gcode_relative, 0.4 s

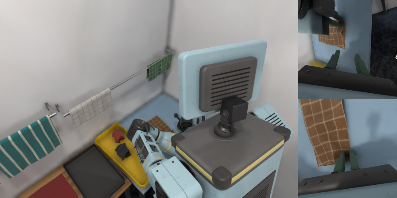R 416 -118 15, 24 8 -97, 15 -99 -5, 15. L 316 -24 59, 64 -5 -77, -76 8 -64, 45. Base. Camera -122 456 1099, 60 -39 -70, -52 -85 2

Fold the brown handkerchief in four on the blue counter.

T1 G91 G1 X-0.3 Y4.4 Z0.1 A0.2 B-0.2 C-0.1 S9.9
